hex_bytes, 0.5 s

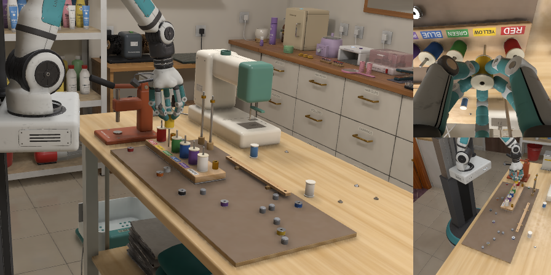R -91 467 1675, 14 99 0, 48 -7 88, 26, tips 0 -20 147, 20 -6 146, 13 18 146, -12 17 147, -19 -6 146. Camera 1410, 2 31 95, 100 -5 0

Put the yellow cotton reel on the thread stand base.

8537D4A9F800800800ED2800800800800800800800800800800800800800800800
